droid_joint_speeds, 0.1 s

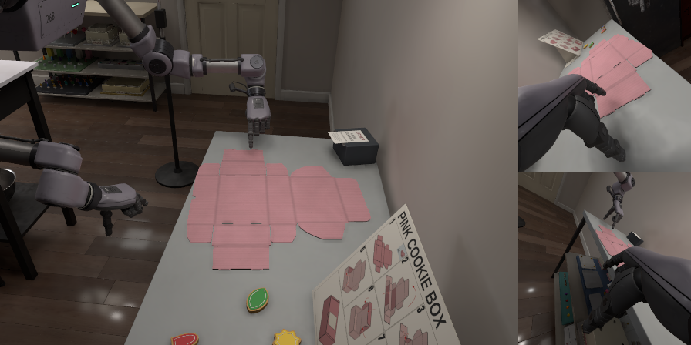R joints -44 -1 126 44 -54 -67, 199 -150 833, 14 15 -98, 65 73 21, 71, tips 16 -12 123, 26 105 125, 5 44 75, -11 41 66, -27 37 62. L joints 22 16 67 57 -89 -89, 493 286 837, 0 -8 -100, -14 99 -8, 72, tips 15 12 123, 26 -105 125, 5 -44 74, -11 -40 66, -27 -38 60. Torso joints 647. Base. Camera 551 -922 1506, -2 83 -56, 100 4 2

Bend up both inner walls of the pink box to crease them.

[0.38, 0.30, -0.16, 0.16, -0.25, 0.07, 0.31, -0.003, 0.031, 0.006, -0.007, -0.040, 0.005, 0.000, 0.000, 0.000, 0.000, 0.000, 0.000, 0.000, 0.000, 0.000, -0.02, -0.03, 0.03, -0.02, 0.01, 0.02, 0.34, 0.001, -0.050, 0.003, 0.001, 0.026, 0.005, 0.000, 0.000, 0.000, 0.000, 0.000, 0.000, 0.000, 0.000, 0.000, -0.001, 0.000, 0.000, 0.00]
